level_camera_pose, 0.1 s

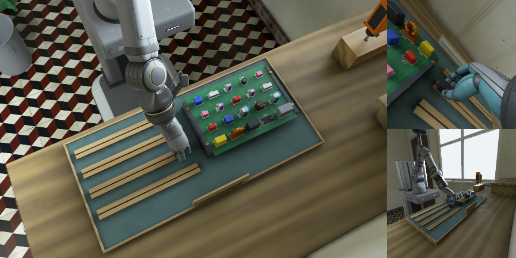R -29 749 259, 0 100 1, 45 1 -89, 15, tips 13 25 105, 21 52 106, 5 52 106. Base. Camera 796, 0 92 38, 100 -1 0
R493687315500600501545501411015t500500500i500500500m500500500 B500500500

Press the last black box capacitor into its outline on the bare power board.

R494682315500600501545501411000t501510497i499498499m500497498
